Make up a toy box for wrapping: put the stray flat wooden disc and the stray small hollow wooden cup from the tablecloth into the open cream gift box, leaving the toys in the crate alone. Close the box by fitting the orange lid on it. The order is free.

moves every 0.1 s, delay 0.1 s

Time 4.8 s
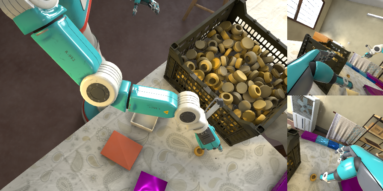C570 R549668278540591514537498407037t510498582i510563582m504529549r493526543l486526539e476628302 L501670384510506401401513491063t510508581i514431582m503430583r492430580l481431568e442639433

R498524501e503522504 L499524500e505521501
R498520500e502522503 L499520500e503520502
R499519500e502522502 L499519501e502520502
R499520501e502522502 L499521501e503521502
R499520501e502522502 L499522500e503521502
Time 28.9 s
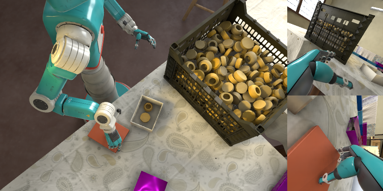C570 R471731285466593486564512424045t508494581i510569582m504529549r493526544l486526539e419689316 L501723384510506401401513491063t510508581i514431582m503430583r492430580l481431568e448690438

R495501507499510500500t507500500e501503504
R497500505500507500500e501501500
R498498502
R499495500t507500500
R499490498t505501500
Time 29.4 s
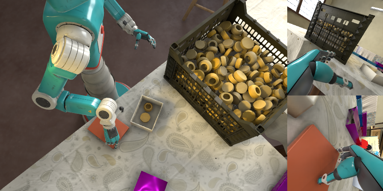C570 R469730288465593491552511415047t512492581i510570582m504529549r493526544l486526539e420691318 L501723384510506401401513491063t510508581i514431582m503430583r492430580l481431568e448690438

R500484495t500501500
R499480496t496500500
R499479499t495499500
R499487500
R499495500
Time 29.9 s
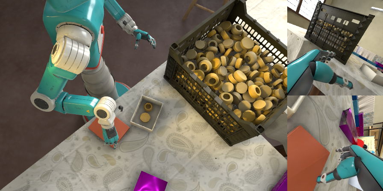C570 R469722287465593491552511415046t511492581i510569582m504529549r493526544l486526539e419690316 L501723384510506401401513491063t510508581i514431582m503430583r492430580l481431568e448690438

Rt499500500
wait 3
R500500499
hold
R499500499
hold
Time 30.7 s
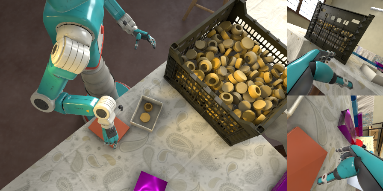C570 R469721286465593491552511415047t510492581i510569582m504529549r493526544l486526539e420690316 L501723384510506401401513491063t510508581i514431582m503430583r492430580l481431568e448690438

hold
hold
Lt503498501i500498499
Lt522485501i501492496m500494499r500498499
Lt537465493i502486492m500485496r499492497l498497498
Lt535447479i503479485m500476490r498484492l496495497
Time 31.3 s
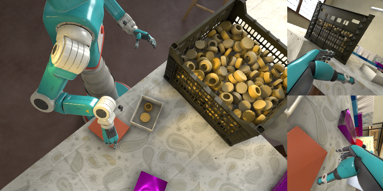C570 R469721286465593491552511415047t510492581i510569582m504529549r493526544l486526539e419690316 L501723384510506401401513491061t532494582i515423579m503424582r492427579l481431567e448690438

Lt511441469m500479489r497480487l494491493
Lt491455474m500486491r498487491l494490491
Li501495495m500492493r499493494l496494494
Lr499497497l498497497
Lt494497499r500497498l499499498
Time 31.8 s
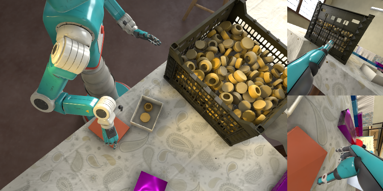C570 R469721286465593491552511415047t510492581i510569582m504529549r493526544l486526539e419690316 L501723384510506401401513491020t540433550i517405564m502400568r489408567l474421558e448690438

R499499499502497498500 L498499497502503497500
R499499497506491495500 L495499492506507493500r500498498l500498498
R498499495509487493500 L492500488508510490500l500498498
R497498494510486492500 L492500487509511488500
R497498494510486492500 L492499487509512488500l500499498
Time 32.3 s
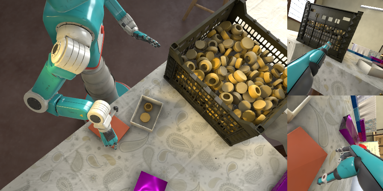C570 R469721285473596496564515424047t510492581i510569582m504529549r493526544l486526539e416687315 L499723381500514401403524503020t536432549i518405564m502399567r489405564l474419557e450690439

R498498494509486492500 L492499487509512489500
R498499495509486493500 L492499487509512489500
R498499495510485493500 L492499487509512488500
R498499494510486492500e495489493 L491499487510511488500
R498499494510486492500e500498498 L491499487510511488500
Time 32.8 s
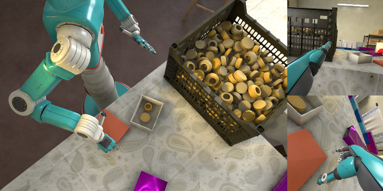C570 R468721282487599510585516449047t510492581i510569582m504529549r493526544l486526539e410677309 L494723373483535408415542532020t536432549i518405564m502399567r489404564l474419557e456689440

R498499495510486492500e502501497 L491499487509512489500
R498498495510486492500e502497492 L491500486509512489500l500499499
R498498495510486492500 L491500486509512489500
R498499495510485492500 L491499486509511488500
R499499495509485492500 L490499485509511488500l499499499
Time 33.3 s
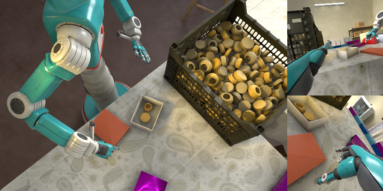C570 R468720279496597524596511473047t510492581i510569582m504529549r493526544l486526539e410676306 L490724366474553419432550554020t536432549i518405564m502399567r489404564l474419556e461689440

R499498494509486492500 L490499485509512489500
R499498495510486492500 L490499485509512489500
R498499495510486492500 L490500484509511489500
R498499496507489494500 L489500483509511489500
R499499499503494497500 L489499483509512488500
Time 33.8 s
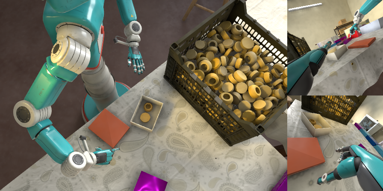C570 R468720276501591541600499500047t510492581i510569582m504529549r493526544l486526539e417677299 L484724357472573437459550577020t536432549i518405564m502399567r489404564l473418555e475687438

L488499483509512488500
L488499482508511489500
L487499482509511489500
L487500483509512489500
L487502483510512488500
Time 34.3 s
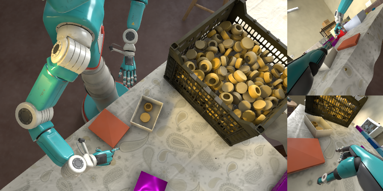C570 R468720276501591542600498502047t510492581i510569582m504529549r493526544l486526539e417677298 L479724348477586454484543589020t536432549i518405564m502399567r489404564l473418555e494679428

L486502482510512488500
L486501481510512488500
L486501481509511489500
L486501481509511489500e502483453
L486500481509511489500e496485456
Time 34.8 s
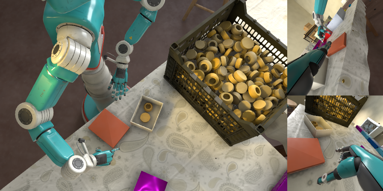C570 R468720276501591542600498502047t510492581i510569582m504529549r493526544l486526539e417677298 L472726338489596475512527596020t536432549i518405564m502399567r488404564l473418555e506668401

L489500485506509491500
L494500493503504496500
hold
hold
hold
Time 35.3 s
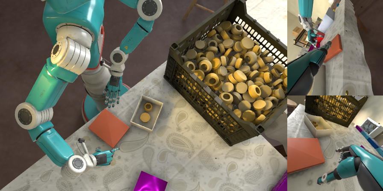C570 R468720276501591542600498502047t510492581i510569582m504529549r493526544l486526539e417677298 L469726333496599483523517596020t536432549i518405564m502399567r488404564l473418555e505663387

hold
L499499501
hold
R499499502 L499499502
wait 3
R499507502 L499507500
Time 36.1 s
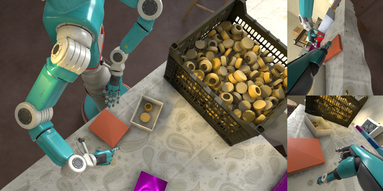C570 R468720276501591542600498502047t510492581i510569582m504529549r493526544l486526539e417677299 L469726334496598483523517596020t536432549i518405564m502399567r489404564l473418555e505663387

R498515503 L499515500e495518505
R499519503 L499520499e493524508
R499519503500500500500 L499520499e491523505
R499517503 L500518499e492518504
R499514503 L500514500e493514503
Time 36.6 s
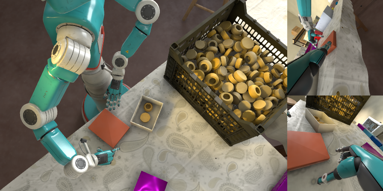C570 R467729278501591542600498502046t510492581i510569582m504529549r493526544l486526539e420680300 L469736333496598483523517596020t536432549i518405564m502399567r488404564l473418555e501673390

R499511503 L499511500e494511502
R499507503 L499508499e495508500
R500503504 L499503497e496505498
R499501506 L499500495e497502497
R499499506 L500500496e497501497
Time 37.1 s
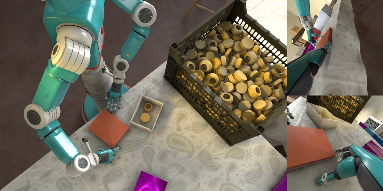C570 R468733279501591542600498502046t510492581i510569582m504529549r493526544l486526539e421682300 L469739331496598483523517596020t536432549i518405564m502399567r489404564l473418555e499677391

R499499505 L499500497e498501497
Le499501498
R500499502 L500498500
R500495501 L500495501
R499491501 L499492501
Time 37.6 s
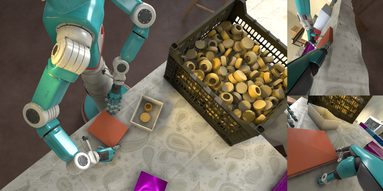C570 R468732280501591542600498502046t510492581i510569582m504529549r493526544l486526539e420682301 L469738330496598483523517596020t536432549i518405564m502399567r488404564l473418555e499677390

R499486501 L499487501e504495501
R499482501 L499482501e506493504
R499479502 L499479501e507491503
R499477502 L499478501e507490502
R499479501 L499479501e506491503
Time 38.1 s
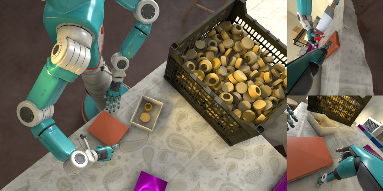C570 R467724280501591542600498502046t510492581i510569582m504529549r493526544l486526539e417679301 L469730330496598483523517596020t536432549i518405564m502399567r488404564l473418555e501674391

R500483501 L500483501e504493503
R500490501 L499490501e502497502
R499496501 L499496501
hold
R499499501
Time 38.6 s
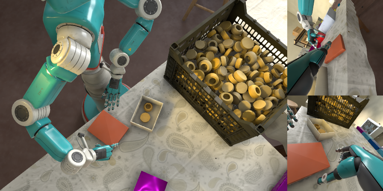C570 R467718280501591542600498502046t510492581i510569582m504529549r493526544l486526539e415676301 L469725330496598483523517596020t536432549i518405564m502399567r488404564l473418555e503671393

R500499503500499501500
R502501511499495502500
R504504521498490503500
R505505527497486504500
R506505530497484505500
R507505531497484505500
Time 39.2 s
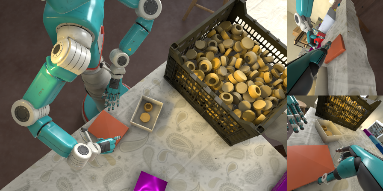C570 R469720289489592538598504518046t510492581i510569582m504529549r493526544l486526539e415676300 L469725330496598483523517596020t536432549i518405564m502399567r488404564l473418555e503671393

R506506530497485504500
R505510525498487503500
R503513518498491502500
R501516510499495501500
R500517504
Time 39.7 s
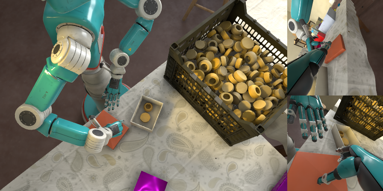C570 R472725301476592531592511539046t510492581i510569582m504529549r493526544l486526539e417677299 L469725330496598483523517596020t536432549i518405564m502399567r488404564l473418555e503671393

R498513500
R496508498
R497505497
R498503498
R499502499500502500500
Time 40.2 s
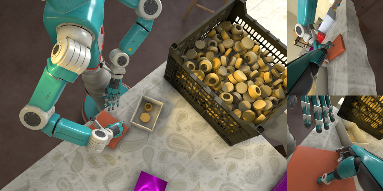C570 R471731300475592530591511540047t512492581i510569582m504529549r493526544l486526539e419679299 L469725330496598483523517596020t536432549i518405564m502399567r488404564l473418555e503671393

R499501499500505500500
R499501497500509500500t497501500
R500501497500512500500i499500500
R500501496500514500500i498500500
R500500496500515499500t497503501
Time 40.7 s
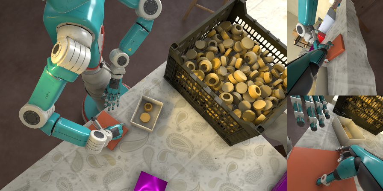C570 R471731299478592533595512529049t511490580i511570582m504529549r493526544l486526539e418679301 L469725330496598483523517596020t536432549i518405564m502399567r488404564l473418555e503671393

R500500496499515499500t498505501i498499500
R501500496500516500500t499506502
R501501496500516500500t500508502i498499500
R500501496500516499500t502509503i498499500
R499500496500516499500t503510503i498498500
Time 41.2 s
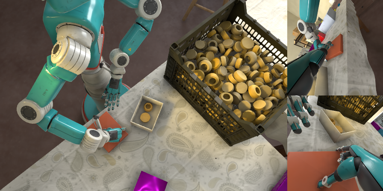C570 R472731297489592537599512500051t507488579i511570582m504529549r493526544l486526539e415680306 L469725330496598483523517596020t536432549i518405564m502399567r488404564l473418555e503671393

R499500496500516499500t504512504
R500501496500516500500t505512504i497498501
R500501496499516500500t505513503i497499500
R499501496499516499500t505514503
R499501496500517499500
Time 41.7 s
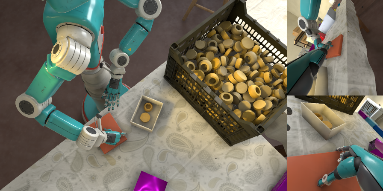C570 R473731294499592539596513473048t510491581i510570581m504529549r493526544l486526539e413682311 L469725330496598483523517596020t536432549i518405564m502399567r488404564l473418555e503671393

R499501496500517499500t503512503i497498500
R499501496499516499500
R498501496499516499500t502512503i497498500
R498501497500516499500
R498501498500513499500t497508501
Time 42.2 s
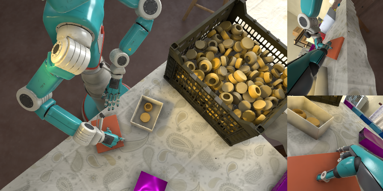C570 R473731292510592538584512448042t515496582i508569581m504529549r493526544l486526539e412684317 L469725330496598483523517596020t536432549i518405564m502399567r488404564l473418555e503671393

R499501499499509499500t496507501i500497501e499501506
R499501499499505499500t496506501i499495501
Rt496507501i499495501
Ri499495501
Rt496507501i499495501
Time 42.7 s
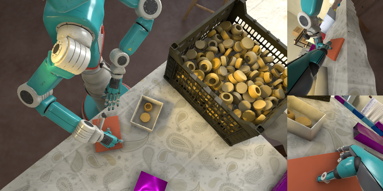C570 R473731291514592536578512439044t512493581i510565582m504529549r493526544l486526539e412684318 L469725330496598483523517596020t536432549i518405564m502399567r488404564l473418555e503671393

Rt495508501i499494501
Ri499494501
Ri499494501
Rt494509501i499493501
Rt494510501
Rt494511502
hold
Rt493512502
Rt493513501
hold
hold
Rt493514502i498494501
hold
Rt494515502
Rt494516502
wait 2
Rt494516502
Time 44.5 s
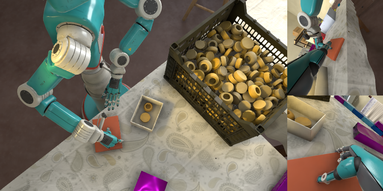C570 R473731291514592537578512439043t512494582i510565583m504529549r493526544l486526539e411684318 L469725330496598483523517596020t536432549i518405564m502399567r488404564l473418555e503671393

Ri499493501
Rt494517502
hold
hold
Rt495516501
hold
Rt495515501
hold
Rt495516502
hold
Rt495517502
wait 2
R498502500499504500500
R497502499499508500500t496517502e499501505
R497502497499512499500t496518502e498500506
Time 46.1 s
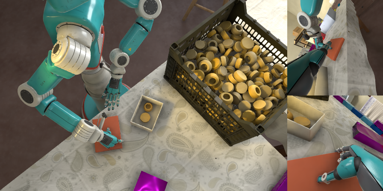C570 R473731291515592536576513436043t511494582i511565583m504529549r493526544l486526539e412684319 L469725330496598483523517596020t536432549i518405564m502399567r488404564l473418555e503671393

R496502497499515499500
R496502497499516499500e501504513
R497502498499515499500t500519502e500502510
R497503499499512499500
R498502499499509499500t503519503e501502506
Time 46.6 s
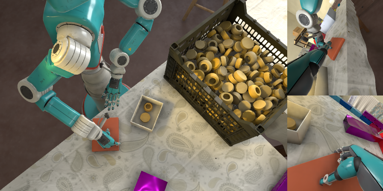C570 R472731289523592531558513420042t505493581i512563583m504529549r493526544l486526539e411684322 L469725330496598483523517596020t536432549i518405564m502399567r488404564l473418555e503671393

R499499499t505519503i496495501
R500494499t506519503e498497498
R501486499499500499500t506515502i497496500e496494495
R500479498499497499500t503502500i499502499
R497480496499491498500t500486498i501509498
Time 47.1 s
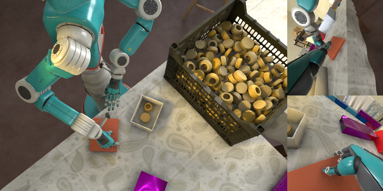C570 R472727288525592530555512417023t511511584i508558584m504529549r493526544l486526539e410683322 L469725330496598483523517596020t536432549i518405564m502399567r488404564l473418555e503671393

R495486493499486497500t499483497i502510498e492484481
R494492491499484497500t499486498i502507499e496488483
R493495490500483497500e499492485
R492497490500483497500e502495487
R493498490499483497500e504499489
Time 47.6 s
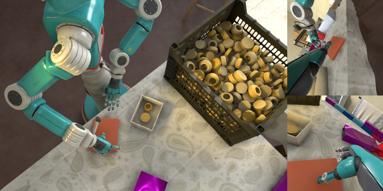C570 R470721284520591535575509435046t510493581i510569582m504529549r493526544l486526539e407676314 L469725330496598483523517596020t536432549i518405564m502399567r488404564l473418555e503671393

R493498491499483497500e506502490
R493498491499483497500e506501489
R493498491499482497500e507500487
R493498491499482498500
R492498491499483498500
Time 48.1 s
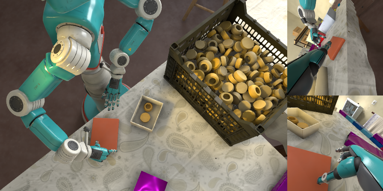C570 R466720278513591540592503462046t510492581i510569582m504529549r493526544l486526539e409676308 L469725330496598483523517596020t536432549i518405564m502399567r488404564l473418555e503671393

R492498491500483497500 L500500501500501500500
R493498491500483497500 L501502500500506500500
R494497492499484498500 L501504500500510499500e501495494
R496498495499490498500 L500503500500508500500
hold
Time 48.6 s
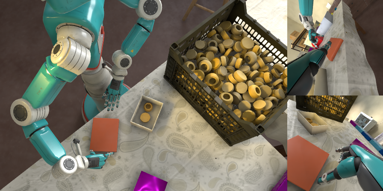C570 R463720273505591542600499491046t510493581i510569582m504529549r493526544l486526539e414675301 L470726330495599484532517593020t536432549i518405564m502399567r488404564l473418555e503670392

hold
hold
R497506500500497500500 L492508499500497499500
R495514498500495500500 L487516497500495499500e485528503
R496518499 L490520497e483528504
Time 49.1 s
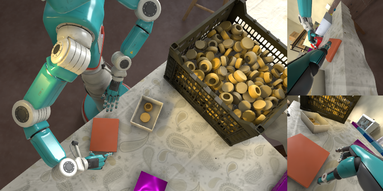C570 R462722273504591542600498495046t510493581i510569582m504529549r493526544l486526539e415676300 L468728329495599484531517593020t536432549i518405564m502399567r488404564l473418555e502671391

R498519502 L496520499e486520503
R499518503 L499518499e489514500
R499515503 L499515500
R500510503 L499511500
R500507503 L499507499
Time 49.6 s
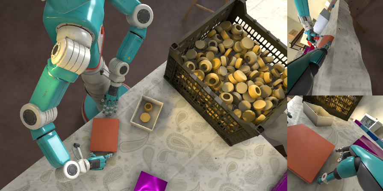C570 R461731273503591542600498496046t510493581i510569582m504529549r493526544l486526539e420680299 L466738328495599484530517594020t536432549i518405564m502399567r488404564l473418555e495682392

R499503505 L499503497e495504497
R499501506 L499501495e495504497
R499499506 L499500496
R500499505 L499499497
R500499504 L499499498m500500501
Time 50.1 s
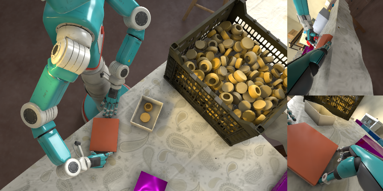C570 R461732275503591542600498496046t508492581i509569582m504529549r493526544l486526539e419680301 L466739325495598483530517594019t536432549i518405564m503400569r488404564l473418555e493684391

L499499499
R499496502t503500500 L499496500m499498498
R499491502i503500500 L499492500m499496495e501500502
R499486502t504499500 L499486500m499496495e502500504
R499482502 L499482501e503498505
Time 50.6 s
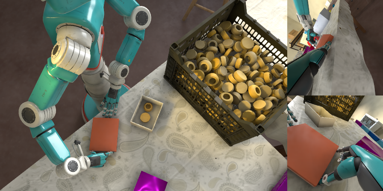C570 R461730275503591542600498496047t508492581i508569581m504529549r493526544l486526539e418680301 L466737325495598483529517594018t536432549i518405564m504402571r489405565l473418555e493684392

R499479502t504500500 L499479501m498495494e504497505
R500477502t504501500i503500500 L499477501m498495493e503498504
R500479502t504501501 L499478500m498495493e502499504
R499483502t505501501i503500501 L499482500m498495492e501500503
R499489502t505502501 L499489500m497495492
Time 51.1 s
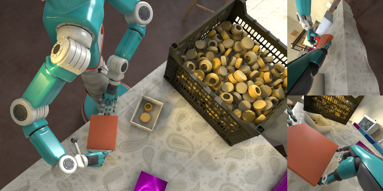C570 R461719275503591542600498496047t509492581i509570581m504529549r493526544l486526539e413675301 L466726325495598483530517594018t536432549i518405564m504402571r489405564l473418555e495683396

Rt506502501 Lm497494491
Ri503499500 Lm497494491
Rt506502501 Lm497494490
Lm497494490
Ri503498501 Lm497494489
